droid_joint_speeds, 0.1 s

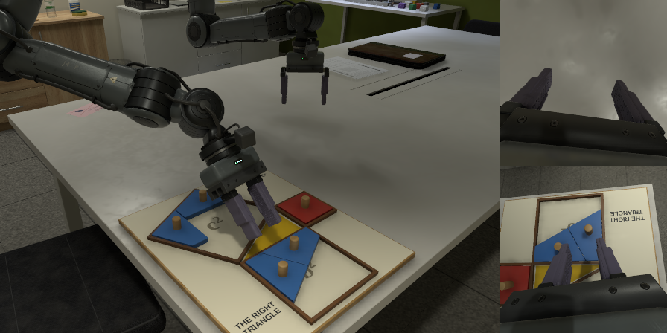R joints 2 45 -17 92 -17 -45 -113, 549 -449 89, 63 -20 -75, -31 -95 0, 40. L joints 3 -8 -15 102 -1 -101 121, 451 75 121, 8 -15 -99, -96 -27 -4, 94. Torso joints 489. Base. Camera 753 -960 497, -36 80 -48, 91 41 1

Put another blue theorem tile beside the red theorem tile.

[0.37, -0.11, -0.11, -0.53, -0.05, 0.21, -0.15, 0.58, -0.01, 0.00, 0.00, 0.00, 0.00, 0.00, 0.00, 0.00, 0.002, 0.000, 0.000, 0.00]
